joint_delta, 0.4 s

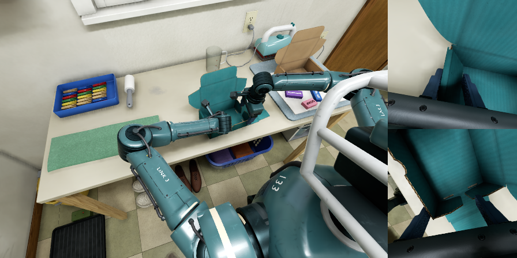R joints 92 33 -94 102 83 -84 -14, 477 -106 63, 14 0 -99, 98 -11 14, 85. L joints 95 26 -111 111 44 -74 102, 516 69 38, 66 2 -75, 5 -100 1, 37. Torso joints 361. Base. Camera 74 258 705, 52 -15 -84, -31 -95 -2

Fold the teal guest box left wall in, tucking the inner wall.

R493499501490514496484500 L498499497502492497504499 B500500500
